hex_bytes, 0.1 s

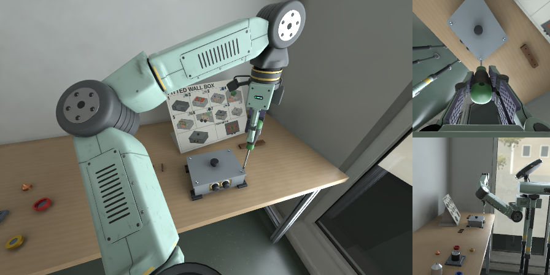R 133 245 347, 0 100 0, 41 0 91, 30. Base. Head -16 37. Camera 490, 0 61 79, 100 0 0

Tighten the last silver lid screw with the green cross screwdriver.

800800800800800800FFF800800800800800
